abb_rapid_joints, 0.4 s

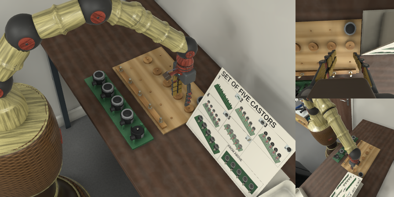R joints -4 39 29 67 0 45 -14, 718 45 85, -1 0 -100, 31 -95 0, 62. Torso joints 258. Base. Camera 314 -1071 1491, 14 62 -77, 97 -23 -1
MoveAbsJ [-3.7,38.8,29.2,66.9,-0.1,45.2,-14.2], vmax, fine, tool0;
g_MoveTo 61.8;
Set_torso [258.5];
Set_base [0.0,0.0,0.0];

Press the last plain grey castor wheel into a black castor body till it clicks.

MoveAbsJ [-3.7,53.0,21.1,51.1,-0.1,54.2,-14.3], vmax, fine, tool0;
Set_base [0.2,0.0,0.0];
